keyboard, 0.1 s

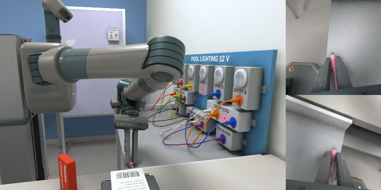R -45 368 666, 1 85 -52, -94 -17 -30, 13. L -149 371 1188, -19 86 47, 93 0 37, 14. Base. Camera 388, 0 18 98, 100 0 0

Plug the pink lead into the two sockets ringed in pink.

R> r7 x13 L> r6 s1 x14
